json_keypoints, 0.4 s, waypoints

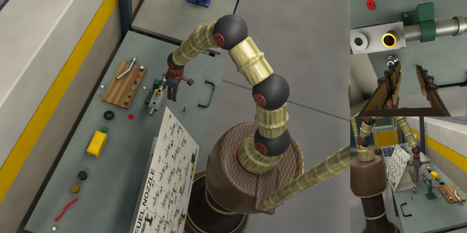R 445 -305 195, -5 0 -100, -18 -98 1, 35. Base. Camera 374 526 1556, 2 -46 -89, -97 -23 9
{"arm": {"points": [450.6, -305.6, 314.7, 449.7, -278.3, 194.7, 439.8, -332.4, 195.1]}, "base": [0.0, 0.0, 0.000]}

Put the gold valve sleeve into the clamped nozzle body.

{"arm": {"points": [480.6, -287.7, 381.1, 503.2, -262.8, 262.7, 498.3, -317.5, 263.0]}, "base": [0.0, 0.2, 0.000]}
